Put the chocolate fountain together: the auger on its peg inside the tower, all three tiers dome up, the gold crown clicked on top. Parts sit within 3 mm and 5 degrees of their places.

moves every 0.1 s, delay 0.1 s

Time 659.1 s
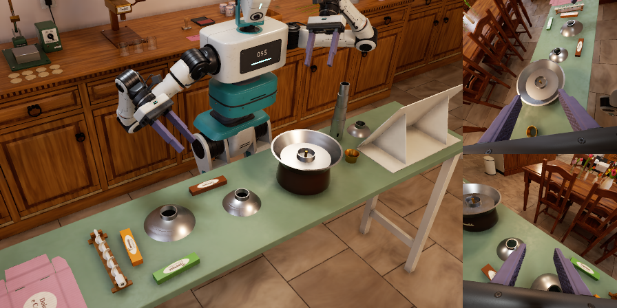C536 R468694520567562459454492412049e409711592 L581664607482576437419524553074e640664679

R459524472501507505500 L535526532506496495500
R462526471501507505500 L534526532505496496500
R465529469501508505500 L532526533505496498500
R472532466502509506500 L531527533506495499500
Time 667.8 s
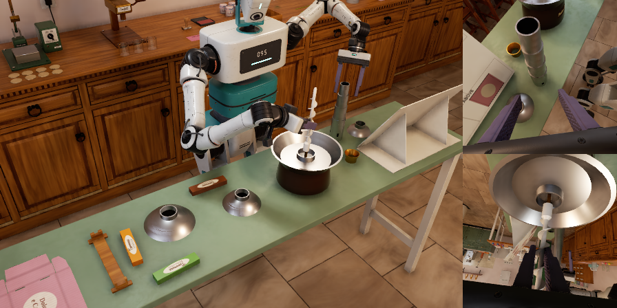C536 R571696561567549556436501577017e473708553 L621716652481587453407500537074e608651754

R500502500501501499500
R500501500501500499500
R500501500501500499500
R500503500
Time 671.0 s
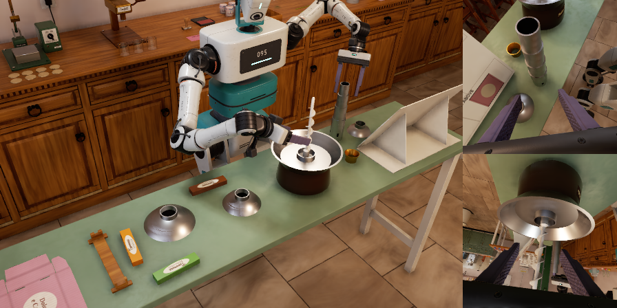C536 R557702550567554552437503578082e464708553 L621716652481586453407500537074e608651754

R470525484485499510500
R467524486485499511500
R465522487485499511500e470485499
R463520489485499511500e467482500
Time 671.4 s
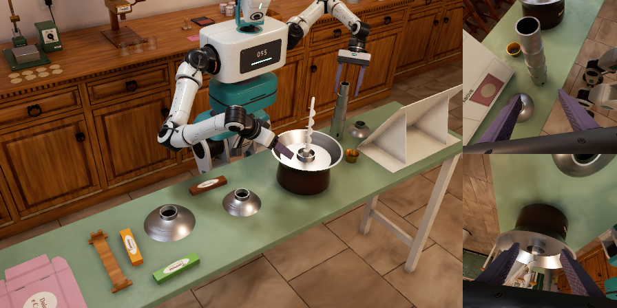C536 R543713543556573538435511575082e454704552 L621716652481586453407500537074e608651754

R460517491485499511500
R457514492486499511500
R455511492486499511500
R454509490486498512500
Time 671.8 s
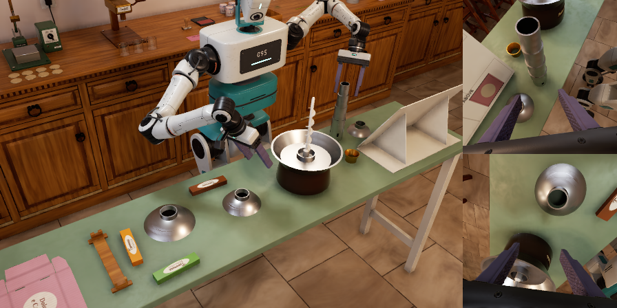C536 R525720539542588520432517571082e439697554 L621716652481586453407500537074e608652754

R454507487487497512500
R454505483487496512500
R453502478487496512500
R453500475487495512500
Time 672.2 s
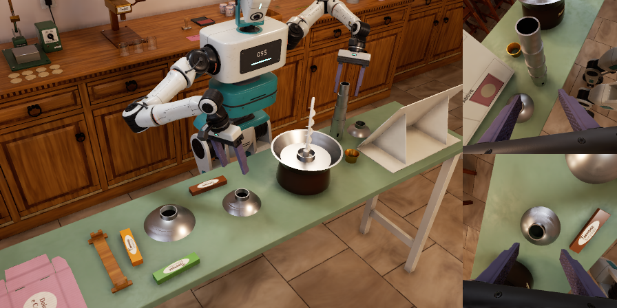C536 R504723532525597502425519564082e425688558 L621716652481586453407500537074e608652754

R455499475487495513500
R457500477488495513500
R459501480488494513500
R460501483488494513500
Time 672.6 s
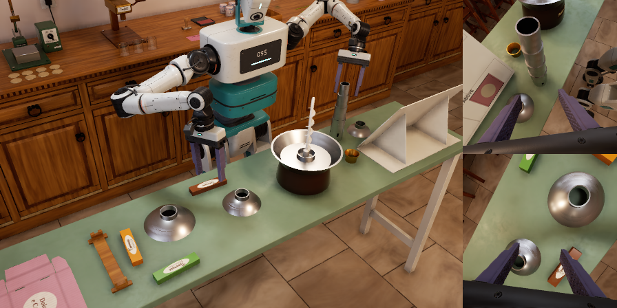C536 R484723521507598484417515554082e415678563 L621716652481586453407500537074e608652754

R462502486488495512500
R464504489488495512500
R465505490488495513500
R467507490489495512500
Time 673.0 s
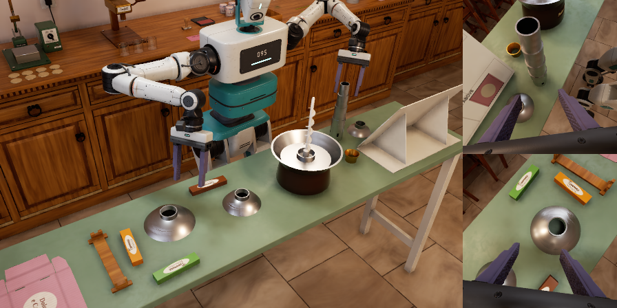C536 R467724515491593465411508544082e407660572 L621716652481586453407500537074e608652754

R471515488491496510500
R476523485493497508500
R484523486496498504500
R492517490
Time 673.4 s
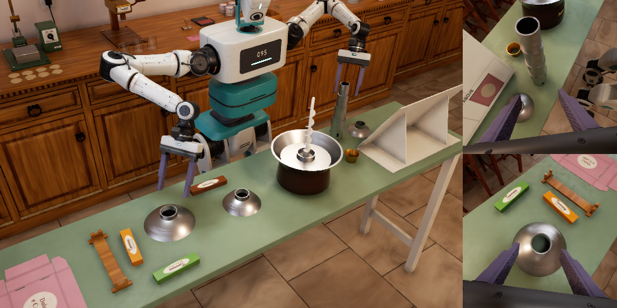C536 R456732509481586453408500538082e406651576 L621716652481587453407500537074e608652754

R497508495
hold
hold
L496505489
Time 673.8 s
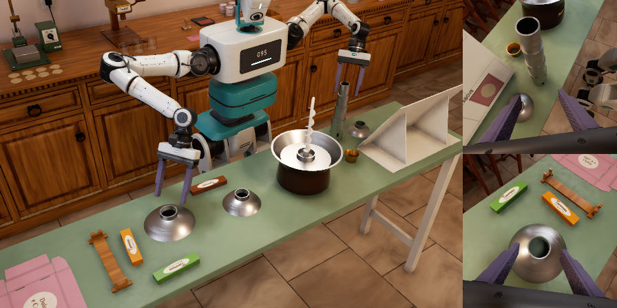C536 R454735507481586453407500538082e406652575 L621716652481587453407500537074e608652754

L491511477
R501501499 L488515470
L487516467
L487516468
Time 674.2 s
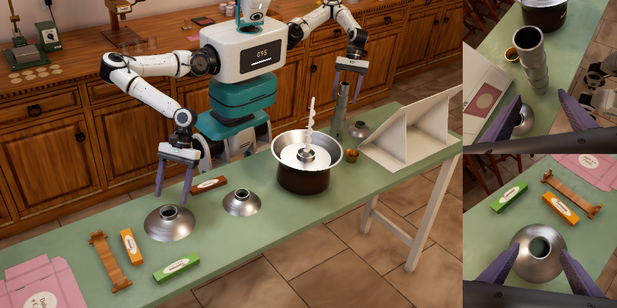C536 R454735507481586453408500538082e406652575 L617721642481587454407500537074e616656749

L489514471
L491511477
L493508483500499499500
L496504491
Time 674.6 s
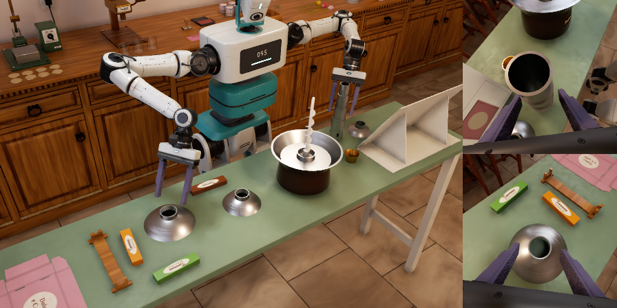C536 R454735507481586453408500538082e406653575 L613727630481587454407500537074e627667737

hold
hold
L500500501500500500460
L500500500500500500460
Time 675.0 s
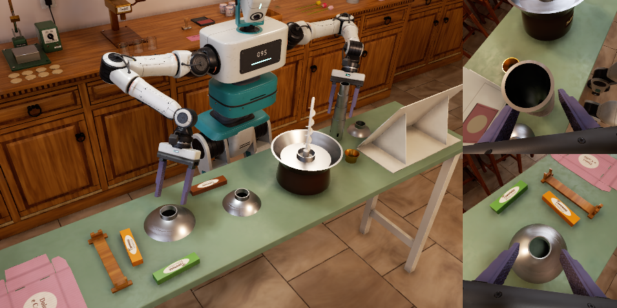C536 R454735507481586453408500538082e406653575 L612727629482587454407500536074e629670735

L500500500500500500460
hold
L500500500500500500460
L500500500500500500460
L500499500500500500490
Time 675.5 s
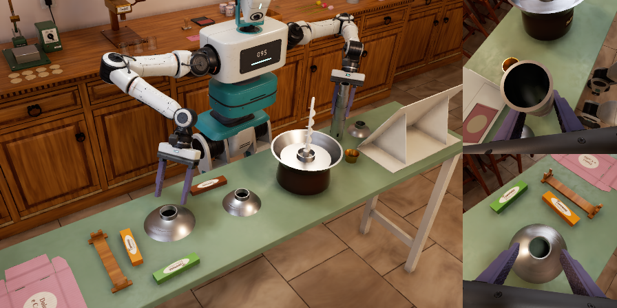C536 R454735507481586453408500538082e406652575 L612727629482587454407500536048e629670735

L500490500500501500490
L500479500500501500490
L500473500
L500474500
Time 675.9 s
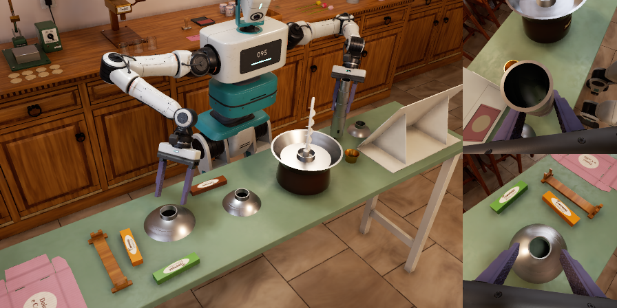C536 R454735507481586453408500538082e406653575 L612722629482587454407500537048e629670735

L500484500
hold
hold
hold
L500499500
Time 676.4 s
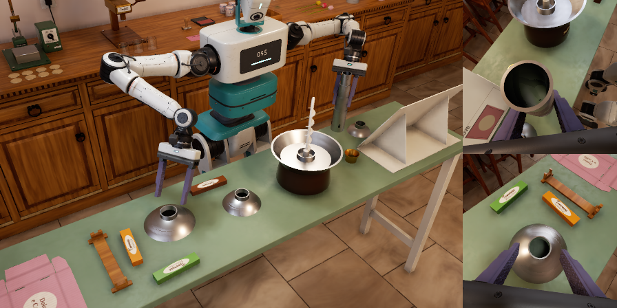C536 R454735507481586453408500538082e406652575 L612716629482587454407500537048e630670734

L499497499
L495489494
L489479488499501500500
L484469483499502500500e515511466
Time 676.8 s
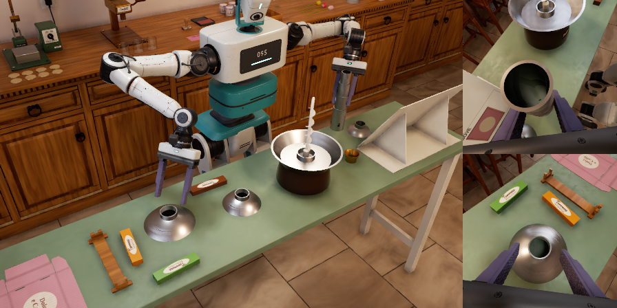C536 R454735507481586453408500538082e406652575 L611713627482587454407500537048e631671732

L480462479e519511454
L479459477500502500500e518505444
L478459477500503500500
L478459477499502501500
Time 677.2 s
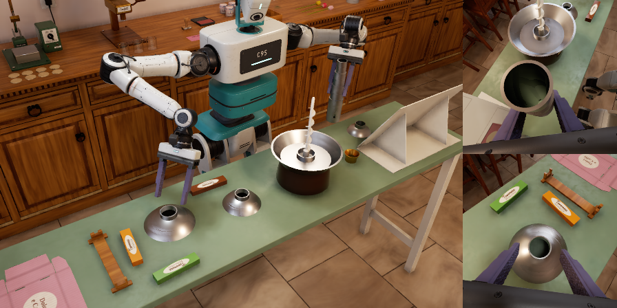C536 R454735507481586452408500538082e406653575 L602696618481587455408500540048e639676712

L478461478499502501500
L478459477499503500500
L478459477
L478460477499502500500
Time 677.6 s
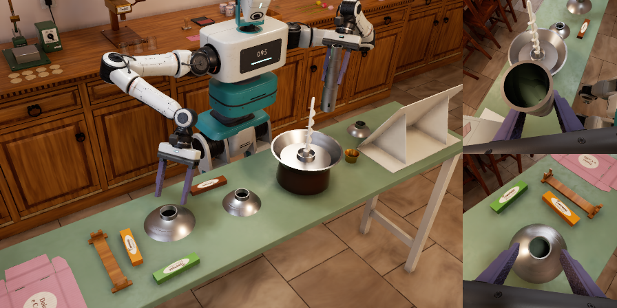C536 R454735507480586453408500538082e406652575 L592678608479587456410500543048e641669687

L479460477499502500500e490467466
L479460476e487461473
L479460474e484465472
L480463471499499500500e481464475
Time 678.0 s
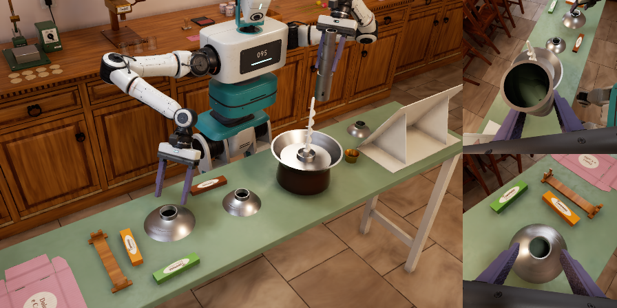C536 R454735507481586453408500538082e406653575 L583661597478587456411500545048e636654670

L482466467499497500500e478463479
L483468464498495500500e475468476
L484470462498494500500e472474474
L486474459499492500500e468475474
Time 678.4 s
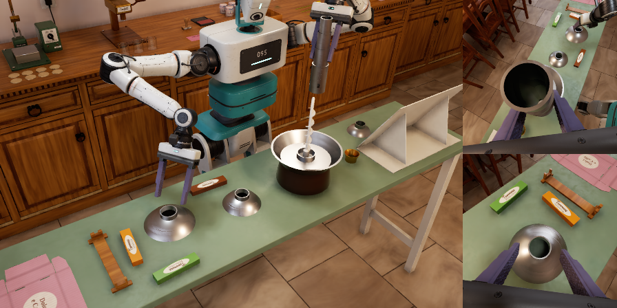C536 R454735507481586452408500538082e406652575 L575646582480587455409500540048e626638658

L488477457499490500500
L490481459498489500500
L493487464498490500500
L497496474499493500500
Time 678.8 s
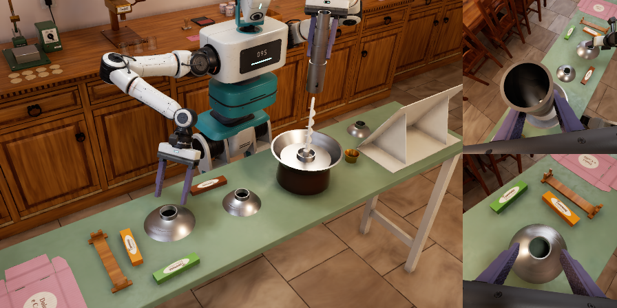C536 R454735507481586453408500538082e406652575 L570637564487587452404500527048e610627646

L499503485499496500500
L500503494
hold
hold
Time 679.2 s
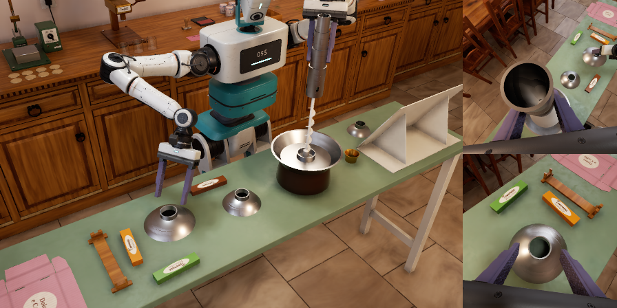C536 R454735507481586453408500538082e406652575 L569638558490587451402501521048e604626643

hold
L500508500
L500518501501499500500
L501527501
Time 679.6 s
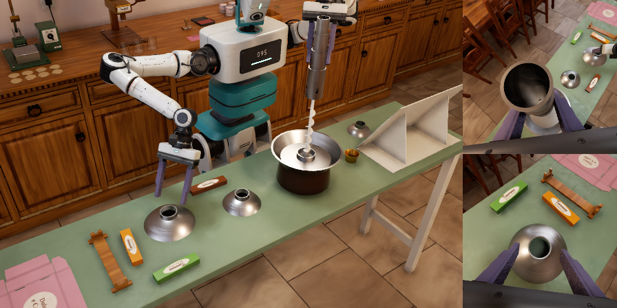C536 R454735507481586453408500538082e406652575 L569641558490587451402501521048e605627643

L500534500
L500542500
L500546501
L501547501
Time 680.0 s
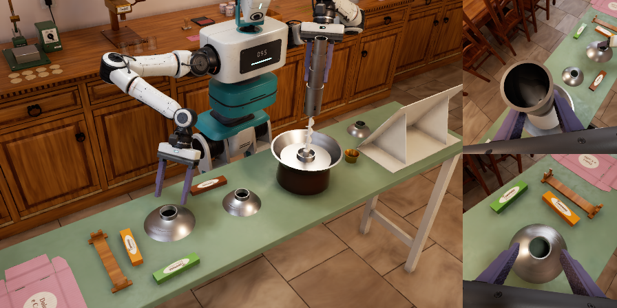C536 R454735507481586453408500538082e406652575 L569658558490587451402501521048e613635643

L500547501
L500547501
L500546501
L500541501
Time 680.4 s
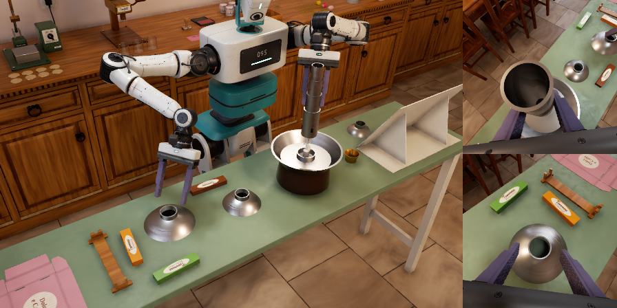C536 R454735507481586453408500538082e406652575 L569679558490587451402501521048e620647644

L500535501
L500526500
L500518500
L500508501
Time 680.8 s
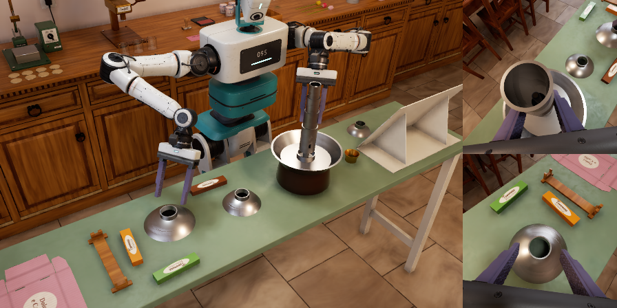C536 R454735507481586453408500538082e406652575 L569694558490587451402500521048e623655645

L500501501
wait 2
L500500500
L500502500
L499503501
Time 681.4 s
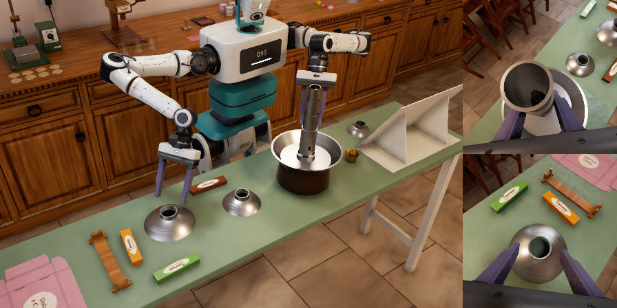C536 R454735507481586453408500538082e406652575 L569695558490587452402500521048e624657645

L499503501
L500504500
L500505500
L500504501
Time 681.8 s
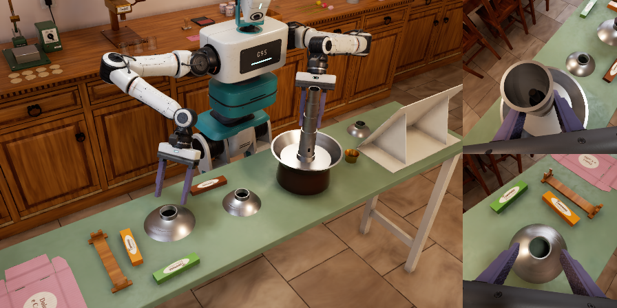C536 R454735507481586453408500538082e406652575 L569697558490587452402500521048e624658645

L500504501
L500504500
L500504500
L500504500
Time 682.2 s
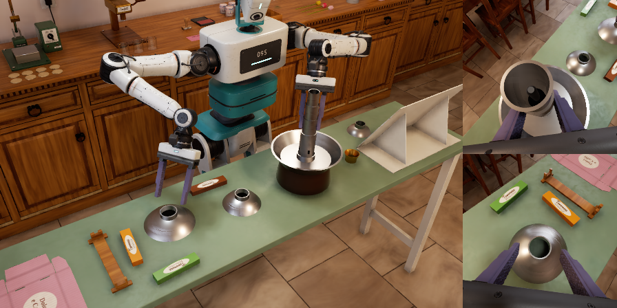C536 R454735507481586453408500538082e406652575 L569699558490587452402500521048e624659645

L500504500
L500503501
L500501501
hold
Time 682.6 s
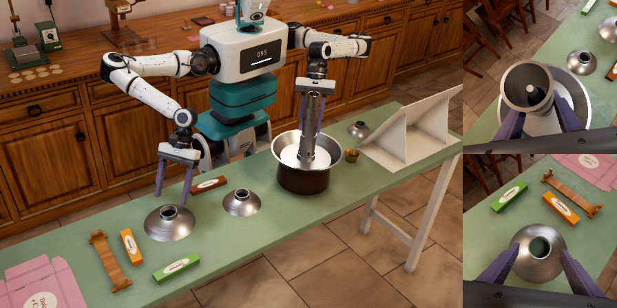C536 R454735507481586453408500538082e406652575 L569701558490587451402500521048e624660646

hold
L500502500500500500527
hold
hold
R500500500
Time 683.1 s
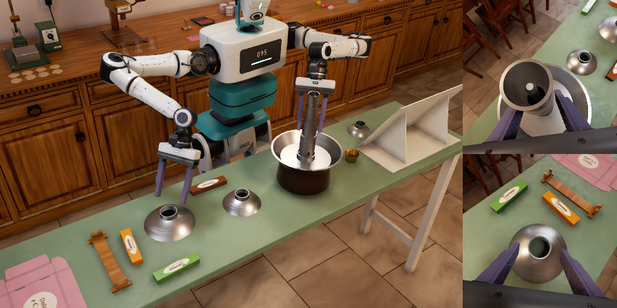C536 R454735507481586453408500538082e406652575 L569702558490587451402500521071e624660646

hold
hold
L501497507
L504493520
L510490532500500500495
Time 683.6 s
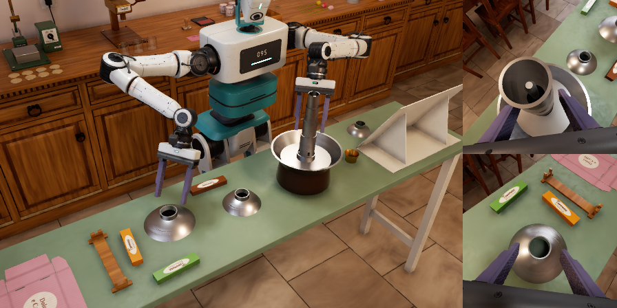C536 R454735507481586453408500538082e406652575 L569701559490587451402500521075e625660646

L516492542
L524499543500499500500
L532511538501498500500
L537519535502497500500
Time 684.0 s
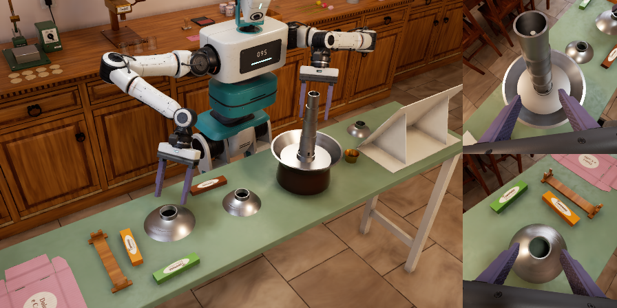C536 R454735507481586453408500538082e406652575 L576699576491586450402501520071e634660661

L538521534502497500500
L538520534501497500500
L538520534501497500500
L538519534501497500500
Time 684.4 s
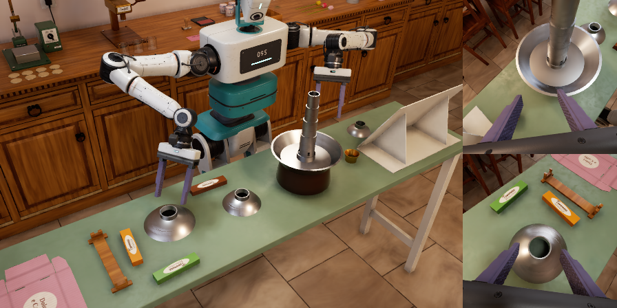C536 R454735507481586453407500538082e406652575 L593707592493587451401500515070e641667683

L537519536501496500500
L535518538501495500500
L534517539501494500500
L534516539501493500500
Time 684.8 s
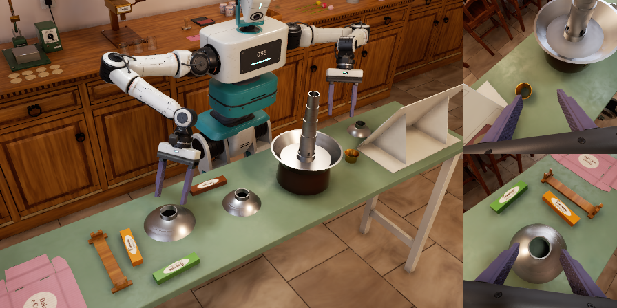C536 R454735507481586453407500538082e406652575 L609715608495587451400500509070e640671709

L533514541501493500500
L531513543501492500500
L530513544501491500500
L529513545502491500500e470490542
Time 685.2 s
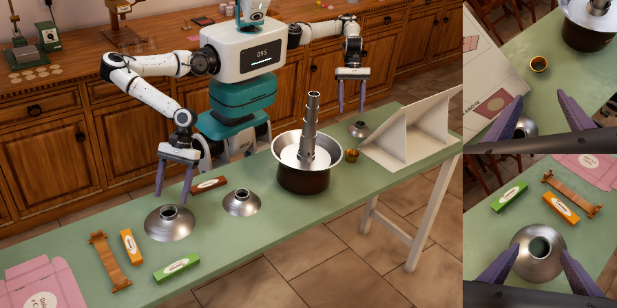C536 R454735507481586453408500538082e406652575 L623722626501587451400500498070e630669734

L528512546502490500500e467492539
L525515539501490500500e471493530
L522524527501491500500e483496516
L516528513501494500500e495498505
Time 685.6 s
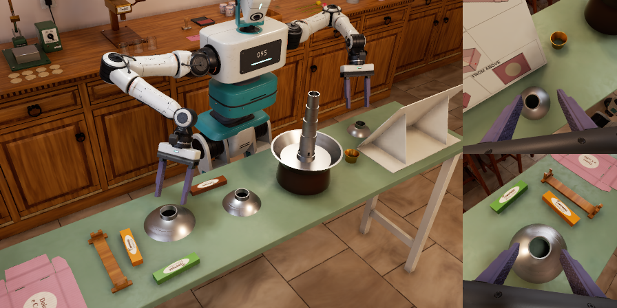C536 R454735507481586452407500538082e406652575 L635728646507588453401499483070e616665751

L509524500
L504515495500499499500
hold
hold
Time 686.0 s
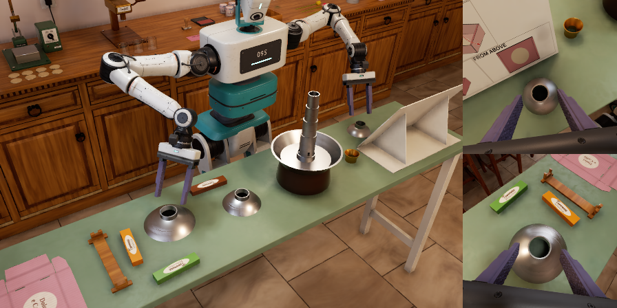C536 R454735507481586453408500538082e406652575 L640738648510588454402500478070e616664751

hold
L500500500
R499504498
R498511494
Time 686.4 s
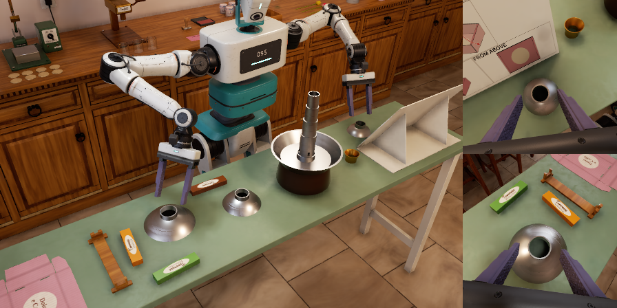C536 R454735507481586452408500538082e406652575 L640738648511588454403500478070e616664751

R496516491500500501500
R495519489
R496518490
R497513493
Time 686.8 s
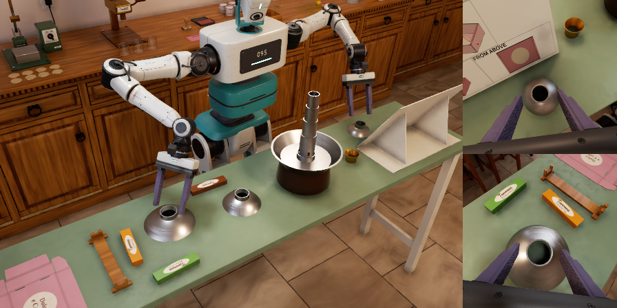C536 R453743503480586453408499538082e407657573 L640738648511588454403500478070e616664751

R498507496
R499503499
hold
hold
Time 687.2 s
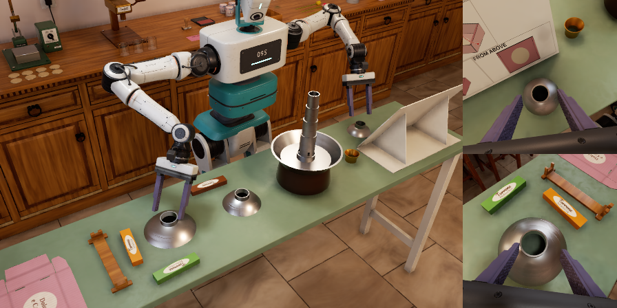C536 R452746501480586452407500538083e407660572 L640738648511588454403500478070e616664751

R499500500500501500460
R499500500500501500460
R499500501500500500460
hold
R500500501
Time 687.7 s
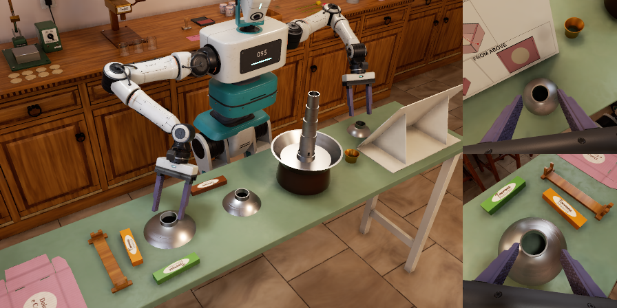C536 R452746501480586452408500538083e407659572 L640738648511588454403500478070e616664751

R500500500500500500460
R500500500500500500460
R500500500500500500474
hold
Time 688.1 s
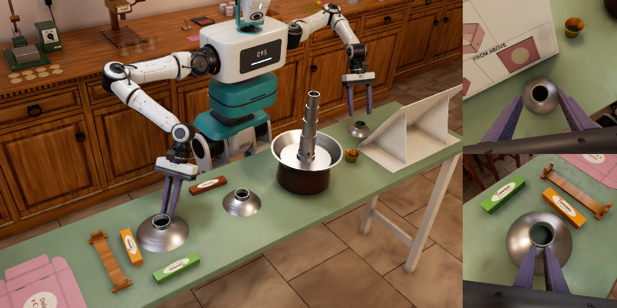C536 R452745501480586452408500538006e407659572 L640738648511588454403500478070e616664751

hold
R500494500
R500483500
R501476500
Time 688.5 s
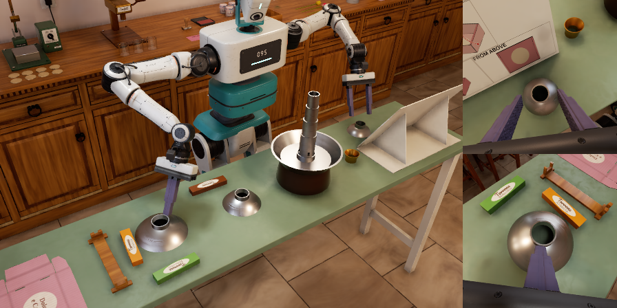C536 R452745501480586452408500538000e407659572 L640738648511588454403500478070e616664751

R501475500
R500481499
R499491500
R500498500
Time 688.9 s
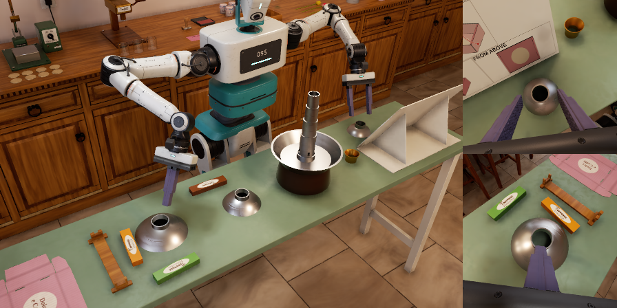C536 R452735501480586452408500538000e407654574 L640738648511588454403500478070e616664751

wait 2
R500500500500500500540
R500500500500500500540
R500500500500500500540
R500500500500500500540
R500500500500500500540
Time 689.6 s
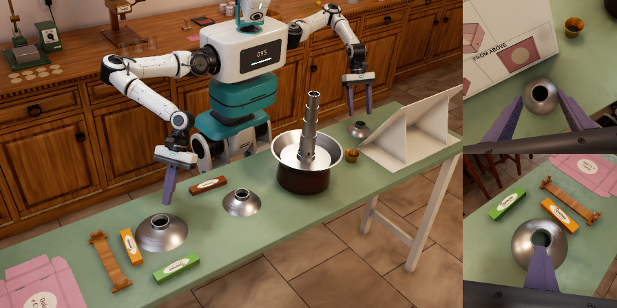C536 R452734501480586452408500538000e407654574 L640738648511588454403500478070e616664751

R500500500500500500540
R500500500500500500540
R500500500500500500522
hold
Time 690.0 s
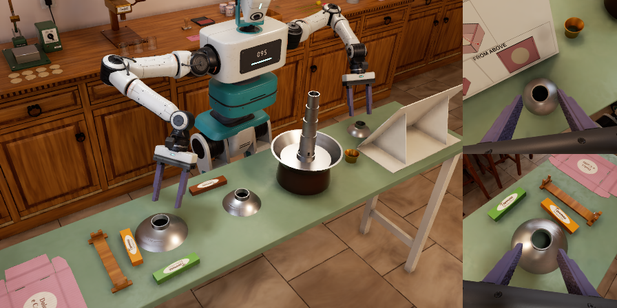C536 R452734501480586452408500538070e407654574 L640738648511588454403500478070e616664751

hold
R497503495
R492507485
R490514480
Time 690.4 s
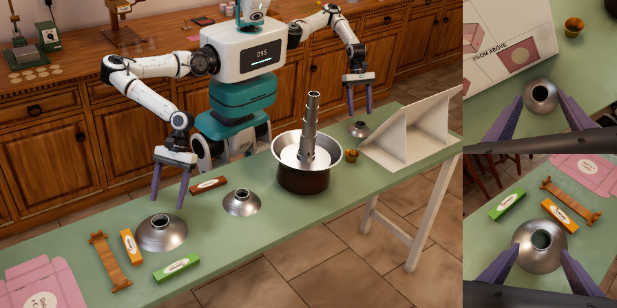C536 R451735500480586452408500538082e407654574 L640738648511588454403500478070e616664751

R491521481
R493522485
R495519489
R497512493
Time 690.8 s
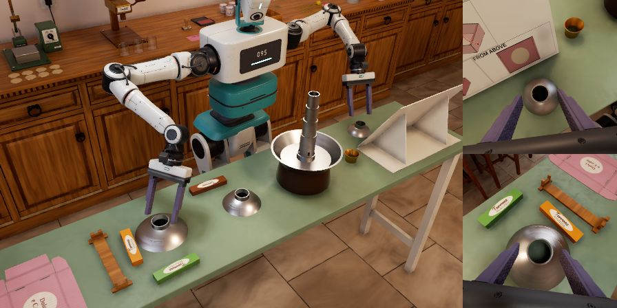C536 R448743492480586453408499538082e408661571 L640738648511588454403500478070e616664751

hold
hold
hold
R500500500500500499460
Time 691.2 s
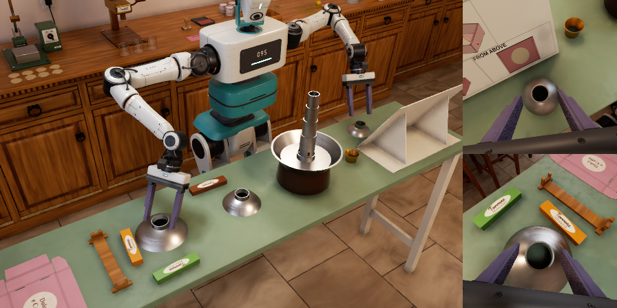C536 R447746491480586452408500538082e408663571 L640738648511588454403500478070e616664751

R500500500500500499460
R500500500500500500460
hold
hold
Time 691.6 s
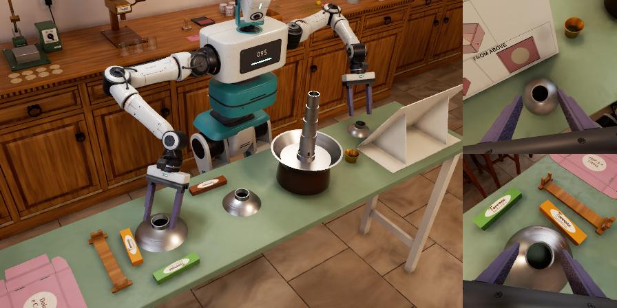C536 R447746491480586452408500538081e408663571 L640738648511588454403500478070e616664751

R500500500500500500460
R500500500500500500490
R500500500500500500490
R500494500500500500490
R500483500
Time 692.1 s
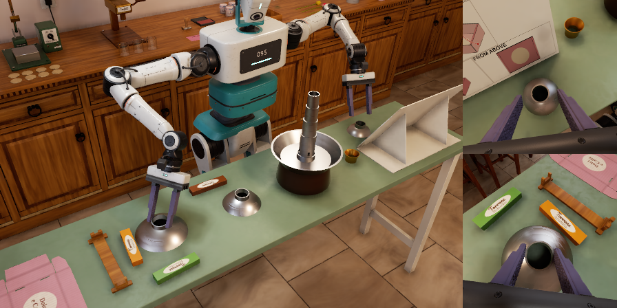C536 R447746491480586452408500538056e408663571 L640738648511588454403500478070e616664751

R500475500
R500473500
R500480500
R500491500
